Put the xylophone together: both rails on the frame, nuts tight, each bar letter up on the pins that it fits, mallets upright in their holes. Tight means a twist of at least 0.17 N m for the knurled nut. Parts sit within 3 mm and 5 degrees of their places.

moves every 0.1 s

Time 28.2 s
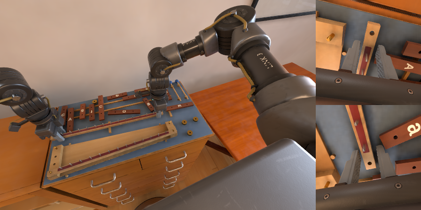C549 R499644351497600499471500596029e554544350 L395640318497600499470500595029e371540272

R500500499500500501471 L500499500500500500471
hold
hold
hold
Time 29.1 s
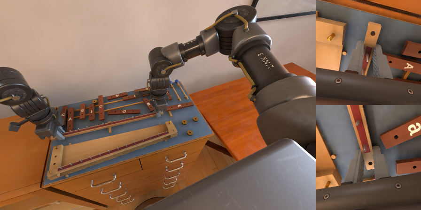C549 R499643350496600499470500596017e555544350 L395640318497600499470500595017e371540272

R504476494 L504477494
R509469485500500499500 L508471488500501500500e498478491
R517471470500502498500e513476495 L514476479500503499500e495480489
R524480458500504498500e514482496 L519488472500504498500
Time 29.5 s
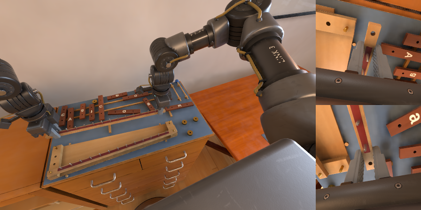C549 R503632345497600500472500596017e559536349 L398630314498600500471500596017e370532268

R522491462500503498500e508489497 L518499474500504498500
R515499474500502498500 L512505482
R507507487 L506509491
R502510496 L502511497499501500500
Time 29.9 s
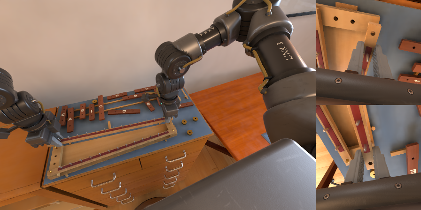C549 R509631333499600500475499597017e561534349 L404631306500600500475500597017e367533266

R501507499
L500502500
hold
hold
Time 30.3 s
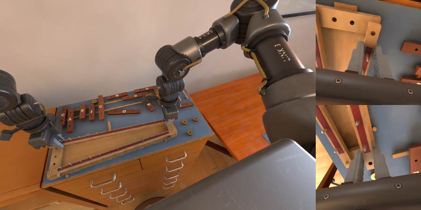C549 R509633333499600500476500597017e561535349 L404633306500600500475500597017e367534266

R500500500
L500501500
R500501500 L500501499
R500502500 L500502498
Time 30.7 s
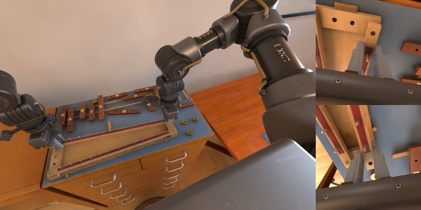C549 R509633333500600500476500597017e561535349 L404633305500600500475500597017e367534266

R500503499 L500503498
R500504500 L500504499
R499504501 L499505501
R500504500 L500505501
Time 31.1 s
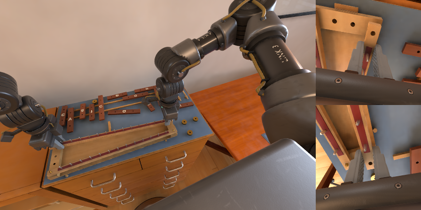C549 R509635333500600500475500597017e560537349 L404635305500600500475500597017e367535267

R502503499 L501503499500501501500
R502502499 L502501498
R500501500 L500502499
R499503500 L499502500
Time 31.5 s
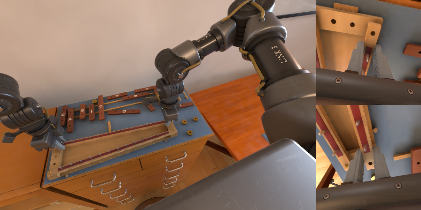C549 R509635333500600500475500597017e560537350 L404636305500600500475500597017e367536267

R499505500 L499504500
R500507500 L499505500
R500500501500500500500 L500500501
R500500500
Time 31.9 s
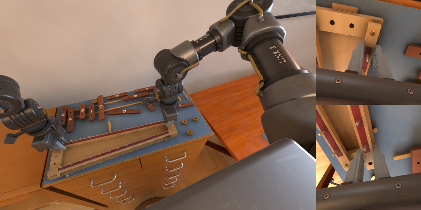C549 R509635333500600501475499597017e560537350 L404637305501600501475500597017e367537267

hold
L500499499
hold
hold
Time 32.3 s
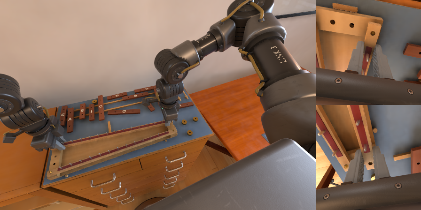C549 R509636333500600500475500597017e560537349 L404636305500600500475500597017e367537267

hold
R499500501500500500500 L499500500
R499501501 L499501501
R500501499 L500501500
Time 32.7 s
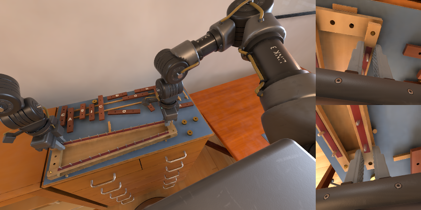C549 R509636333500600500475500597017e560537349 L403636305500600500475500597017e367537267

R502500498 L502501498
R501499499 L501500499
R499500501 L499500500
R499500501 L499500500
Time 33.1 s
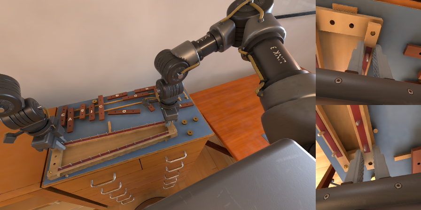C549 R509636333500600500475500597017e560538350 L404636305500600500475500597017e367537267

R501500499 L501500499
hold
R499500500 L499500501
L499500500
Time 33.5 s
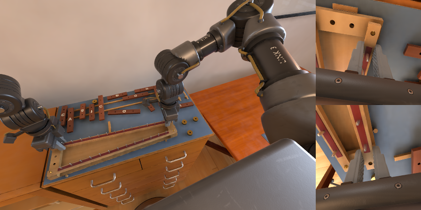C549 R509636333500600500475500597017e560538350 L404637305500600500475500597017e367537267

R501500499 L501500499
R502501499
R500502500 L500501500
R500504500 L500502500
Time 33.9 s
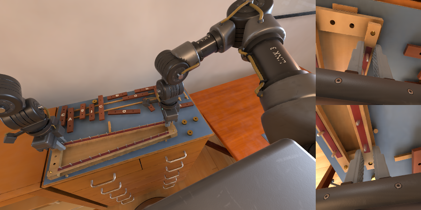C549 R509636332500600500475500597017e560538350 L404637305499600500475500597017e367537267

R500505500 L500504500
R500505500 L500504500
hold
hold
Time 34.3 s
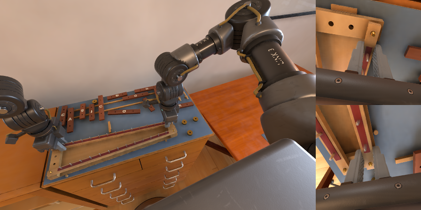C549 R509638332499600500475500597017e560540350 L404638305499600500475500597017e367538268

hold
R500500500500500500515 L500500500500500499514
R500500500500500500512 L500500500500500499512
hold
hold
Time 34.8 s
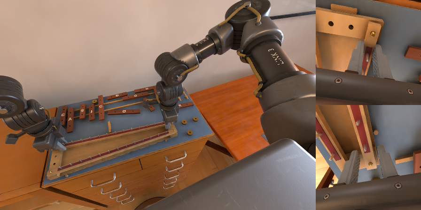C549 R509638333499600500475500597030e560540350 L404638305499600500475500597017e367538268

hold
hold
hold
hold
